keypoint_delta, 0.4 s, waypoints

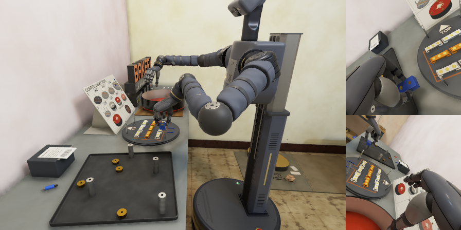R -129 296 1308, -15 90 -41, -30 -44 -85, 96, tips 15 -12 123, 21 106 124, 4 106 125, -13 107 122, -28 104 102. L -48 371 824, -2 100 0, 100 2 2, 11, tips 15 -28 124, 15 -64 125, 6 -44 65, -9 -40 58, -21 -40 53. Base. Camera 504, 0 37 93, 100 0 0

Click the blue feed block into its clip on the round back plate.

R500500500500500500501499500t500500500i500500500m500500500r500500500l500500500 L524501608490500500512501504t501488497i502513496m500499497r500500499l500498498 B500500500
